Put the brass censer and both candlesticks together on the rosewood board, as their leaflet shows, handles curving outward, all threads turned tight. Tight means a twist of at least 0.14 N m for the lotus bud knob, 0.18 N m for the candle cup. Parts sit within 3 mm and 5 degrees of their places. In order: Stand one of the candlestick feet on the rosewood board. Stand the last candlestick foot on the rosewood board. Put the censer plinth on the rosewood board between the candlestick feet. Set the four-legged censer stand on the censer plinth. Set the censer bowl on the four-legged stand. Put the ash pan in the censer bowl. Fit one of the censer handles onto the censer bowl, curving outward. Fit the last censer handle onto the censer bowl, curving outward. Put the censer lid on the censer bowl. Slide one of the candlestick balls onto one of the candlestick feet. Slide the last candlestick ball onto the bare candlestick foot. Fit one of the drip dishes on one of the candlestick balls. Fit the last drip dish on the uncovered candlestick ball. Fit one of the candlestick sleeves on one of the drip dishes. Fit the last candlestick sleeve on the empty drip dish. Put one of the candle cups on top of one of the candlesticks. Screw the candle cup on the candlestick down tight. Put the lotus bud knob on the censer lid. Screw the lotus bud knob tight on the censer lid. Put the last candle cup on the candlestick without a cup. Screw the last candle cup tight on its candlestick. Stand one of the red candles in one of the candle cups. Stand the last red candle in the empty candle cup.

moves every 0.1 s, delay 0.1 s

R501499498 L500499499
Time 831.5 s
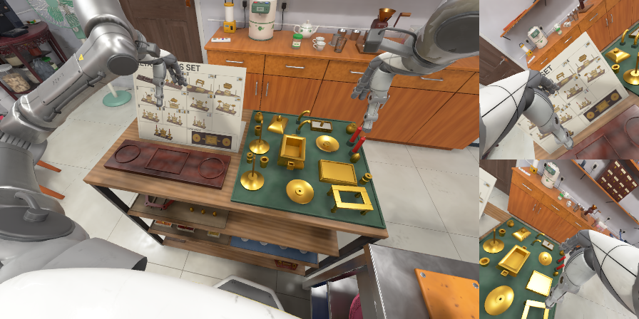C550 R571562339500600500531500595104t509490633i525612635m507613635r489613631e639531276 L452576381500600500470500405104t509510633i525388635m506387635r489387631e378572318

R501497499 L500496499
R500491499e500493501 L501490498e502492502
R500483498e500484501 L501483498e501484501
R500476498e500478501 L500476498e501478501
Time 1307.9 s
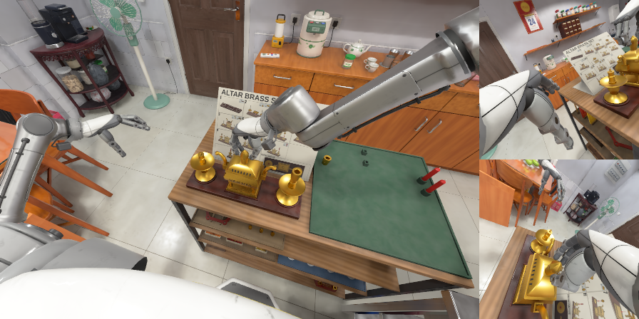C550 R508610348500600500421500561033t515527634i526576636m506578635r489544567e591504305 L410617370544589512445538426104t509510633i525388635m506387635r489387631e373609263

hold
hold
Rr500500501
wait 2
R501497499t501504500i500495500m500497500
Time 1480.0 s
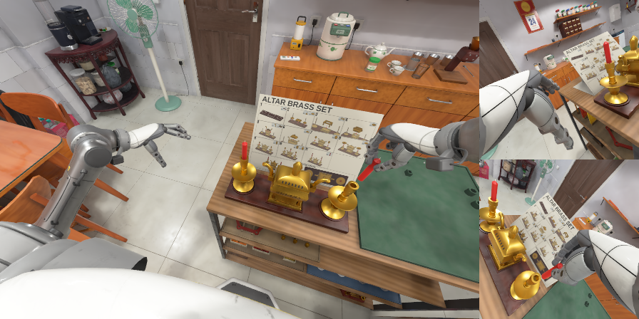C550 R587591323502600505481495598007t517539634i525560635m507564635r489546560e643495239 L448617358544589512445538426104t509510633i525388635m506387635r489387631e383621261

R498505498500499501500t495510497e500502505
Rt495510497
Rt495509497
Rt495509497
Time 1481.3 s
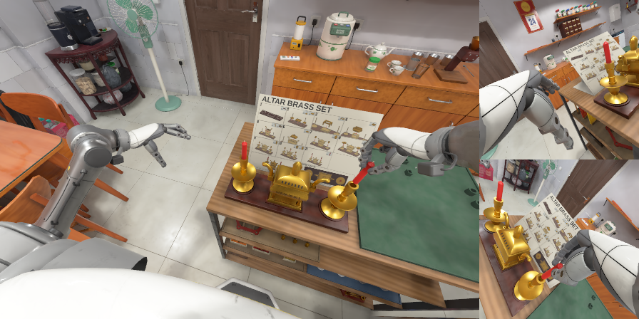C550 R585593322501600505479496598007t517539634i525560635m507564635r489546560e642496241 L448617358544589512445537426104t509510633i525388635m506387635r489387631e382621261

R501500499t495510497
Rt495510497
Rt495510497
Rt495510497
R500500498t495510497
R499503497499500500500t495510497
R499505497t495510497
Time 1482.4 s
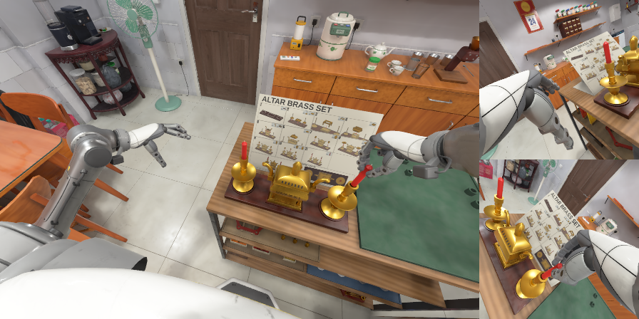C550 R585596322501600503480497598007t517539634i525560635m507564635r489546560e643498243 L448617358544589512445537426104t509510633i525388635m506387635r489387631e383621261

R500504498t495510496
R500505498t495510497
R500506499t495510497e504510502
R500505499t495510497e505511501
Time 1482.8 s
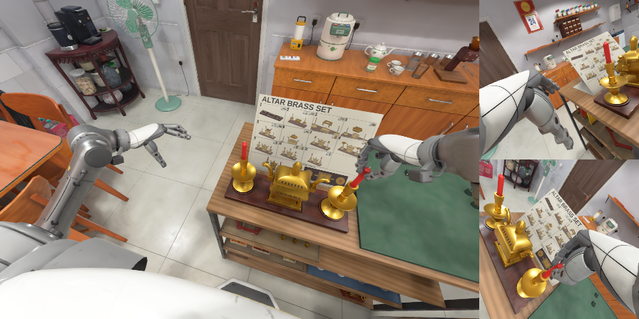C550 R585598321501600503480497598007t517539634i525560635m507564635r489546560e644501244 L448617358544589512445537426104t509510633i525388635m506387635r489387631e382621261

R500505498t495510497e504510501
R500504499t495510497e504508501
R500503499t495510497
R500502499t495510497
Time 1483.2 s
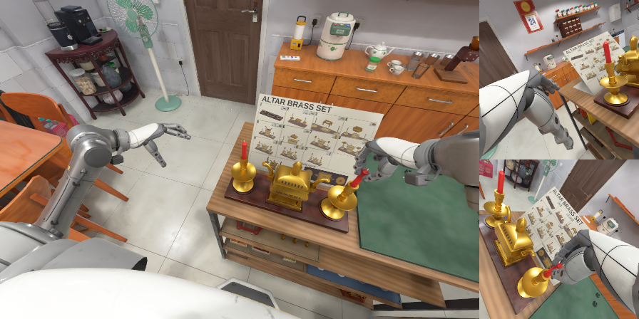C550 R585600322501600503480497598007t517539634i525560635m507564635r489546560e646505244 L448617358544589512445537426104t509510633i525388635m506387635r489387631e382621261

Rt495510497
Rt495510497
Rt495510497
Rt495510497
Rt495510497
Rt495510497
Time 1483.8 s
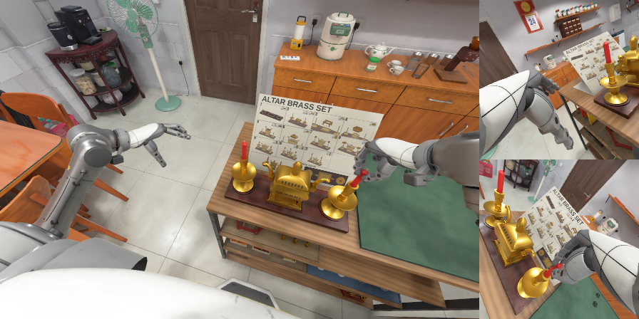C550 R585601322501600503480497598007t517539634i525560635m507564635r489546560e646506244 L448617358544589512445537426104t509510633i525388635m506387635r489387631e382621261

Rt497506498i500499499m500496498
Rt500501500i500499500m500499500
Rt500499500i500501500m500501500
hold
Rt500499500i500501500m500501500
Rt500499500i500502500m500501500
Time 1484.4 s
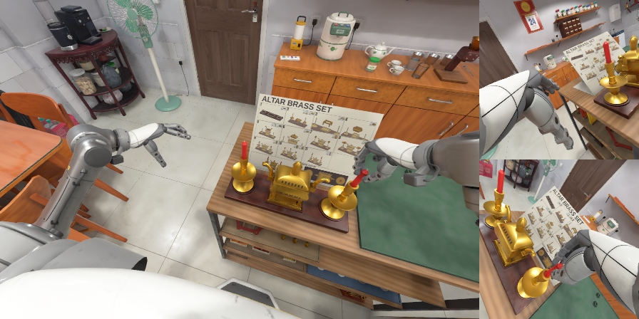C550 R585601322501600503480497598010t516537634i526561635m507565635r489546560e646506244 L448617358544589512445537426104t509510633i525388635m506387635r489387631e382621261

Rt499496500i500505500m500504500
Rt499492499i500509500m500508499r500498504
Rt499493500m500506500r500497507
Rt499496500m500503500r500497507
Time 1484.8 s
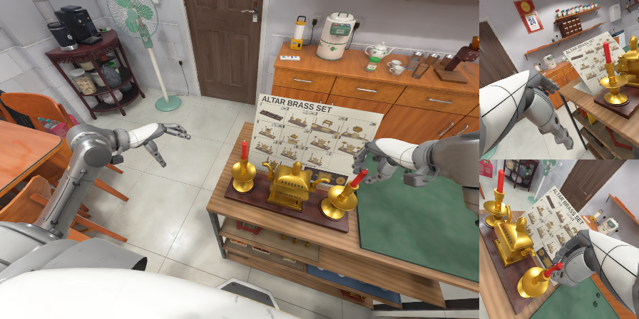C550 R585601322501600503480497598018t516534634i526567635m507569635r489546561e646506244 L448617358544589512445537426104t509510633i525388635m506387635r489387631e382621261

Rr500499506
Rm500499500r500500505
R500497499
R500492499e495488500
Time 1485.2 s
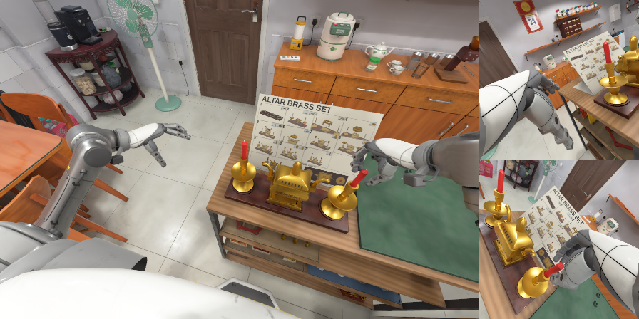C550 R585601322501600503480497598026t515529634i526571635m507572635r489543569e646506244 L448617358544589512445537426104t509510633i525388635m506387635r489387631e382621261

R500484498e490476498
R500476499e486468495
R501471504
R504469513e488477494
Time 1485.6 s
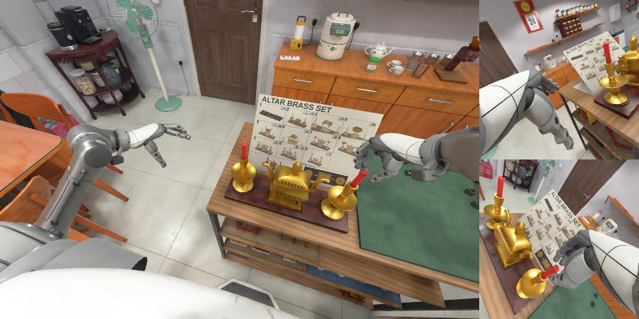C550 R585596321501600503480497598026t515529634i526571635m507572635r489543571e643498242 L448617358544589512445537426104t509510633i525388635m506387635r489387631e382621261

R507471522e490484499
R509476526500500500500e492490505
R508482524e495495507
R506488517e498499506
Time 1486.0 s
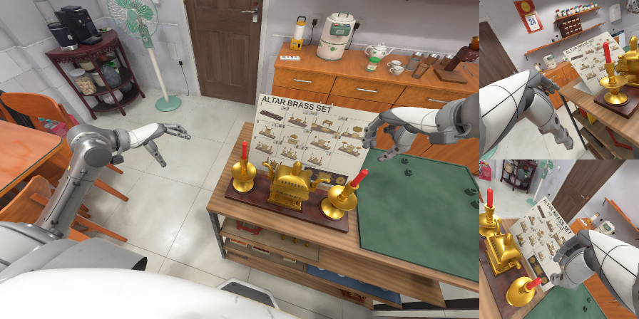C550 R588584330501600503480497598026t515529634i526571635m507572635r489543571e639490241 L448617358544589512445538426104t509510633i525388635m506387635r489387631e383621261

R504492510e499501505
R502495504e501502503
R501498501e502503502
hold
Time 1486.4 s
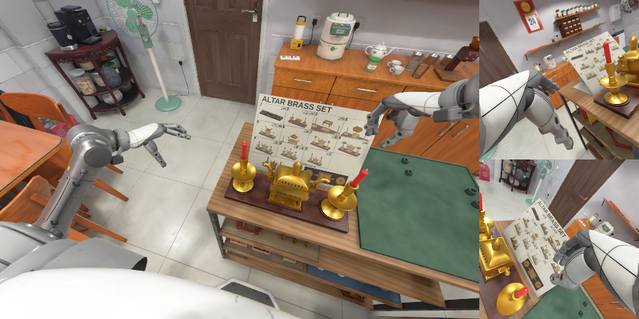C550 R589580336501600503480497598026t515529634i526571635m507572635r489543571e638490243 L448617358544589512445537426104t509510633i525388635m506387635r489387631e382621261

hold
hold
hold
hold
